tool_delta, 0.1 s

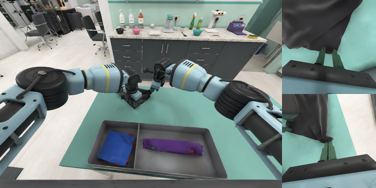R 77 463 487, -16 96 22, 27 -17 95, 2. L -49 506 403, 1 100 0, 71 -1 -70, 23. Base. Head 0 46. Camera 1347, 0 72 70, 100 0 0

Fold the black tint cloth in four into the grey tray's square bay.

R500500500500500500502 L500502502500500503500
